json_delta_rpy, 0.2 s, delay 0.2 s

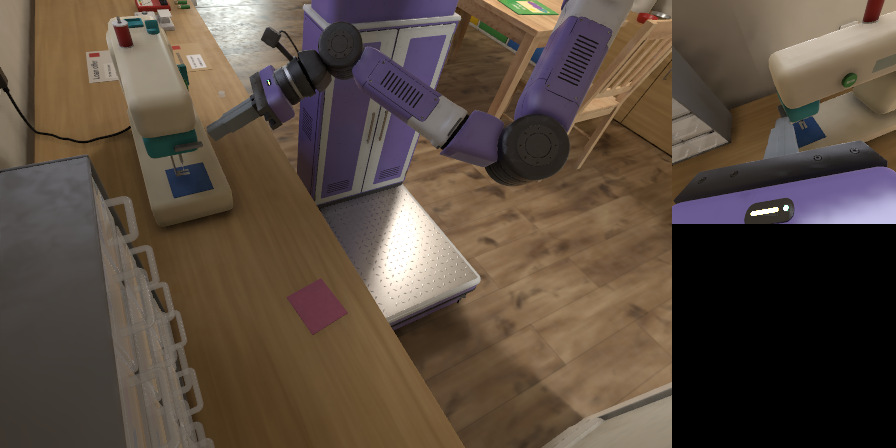R 184 -658 212, -16 -83 -53, -98 19 0, 0. Camera 763 -759 625, -55 37 -75, 45 89 11

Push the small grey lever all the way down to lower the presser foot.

{"arm": {"position": {"x": 0.3, "y": -0.5, "z": 0.8}, "grip": 0.01}}
